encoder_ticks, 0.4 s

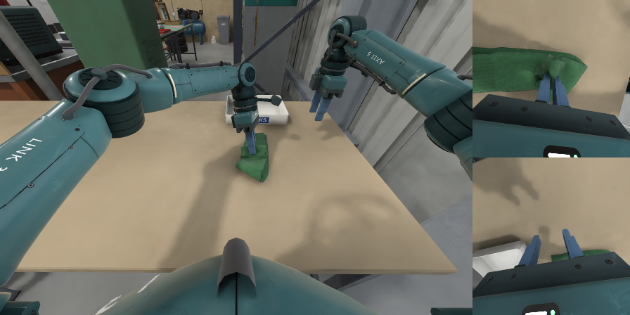R joints 94 29 -75 54 -97 106 -64, 601 -260 119, 0 1 -100, -100 3 0, 44. L joints 99 -3 -106 48 129 -88 -58, 506 -51 45, -31 -19 -93, -93 27 25, 7. Torso joints 244. Base. Head 0 43. Camera 112 0 377, 73 0 -68, 0 -100 0
3121,2379,1198,2664,945,3253,1322,44,3177,2020,837,2589,3516,1041,1392,7,244,0,0,2048,2049,2538

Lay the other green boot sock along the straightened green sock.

3121,2378,1198,2663,945,3253,1322,44,3145,1945,822,2452,3508,984,1378,4,244,0,0,2048,2047,2538
